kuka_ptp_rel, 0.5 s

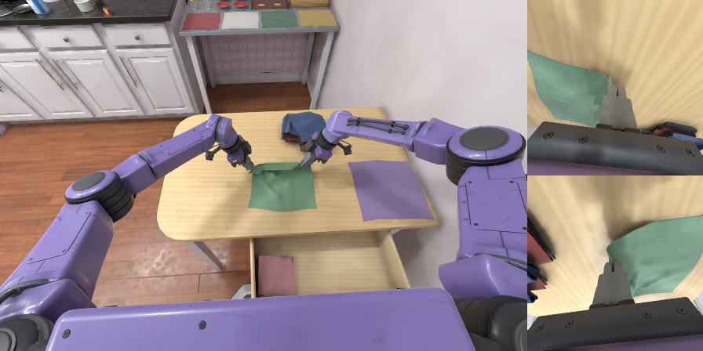R joints 90 35 56 71 -37 -57 -57, 581 -184 856, 0 38 -93, -100 1 1, 2. L joints 66 19 96 63 67 76 108, 581 25 856, -1 -37 -93, 100 -1 0, 2. Torso joints 820. Base. Head -3 58. Camera 119 -4 1522, 53 -3 -85, -5 -100 0

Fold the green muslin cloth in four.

R: PTP_REL {A1 -4.99, A2 -5.24, A3 2.04, A4 -11.19, A5 3.53, A6 -2.66, A7 -4.31}
R: GRIP(1.6)
L: PTP_REL {A1 -0.58, A2 -6.30, A3 0.54, A4 -12.80, A5 2.30, A6 -0.69, A7 -7.17}
L: GRIP(0.0)
